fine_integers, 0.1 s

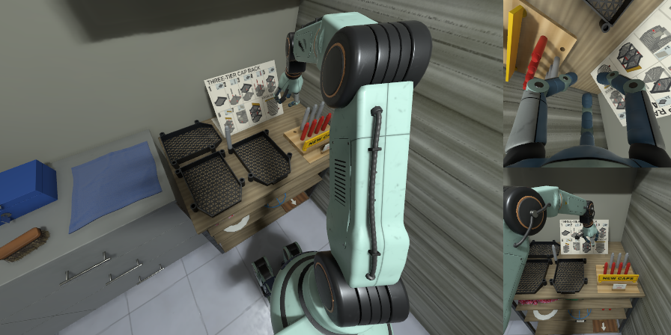R 603 -222 248, 29 -17 -94, 93 26 25, 35, tips 0 -26 147, 22 13 147, -22 13 146. Base. Camera 41 182 691, 53 -22 -82, -39 -92 0
60293,-22188,24783,17285,22018,705,3494,0,-2554,14709,2184,1286,14690,-2212,1273,14650,0,0,0

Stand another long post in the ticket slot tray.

60097,-27519,24426,17675,21560,509,3511,0,-2564,14707,2198,1283,14685,-2164,1254,14728,0,0,0
